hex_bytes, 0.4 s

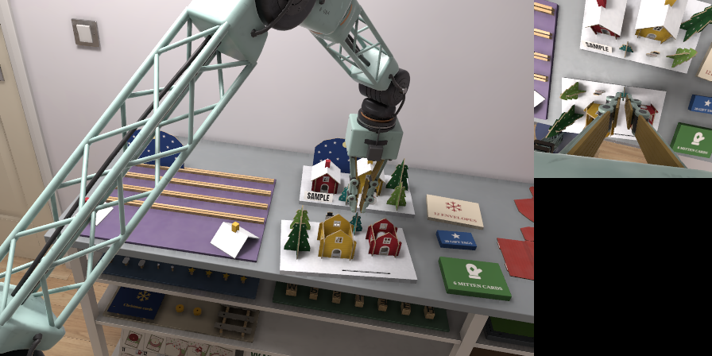R 284 746 977, 0 100 0, 100 0 -5, 12. Camera 857, 3 57 82, 100 -5 0

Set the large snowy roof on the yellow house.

75751859A7FB803979CB9
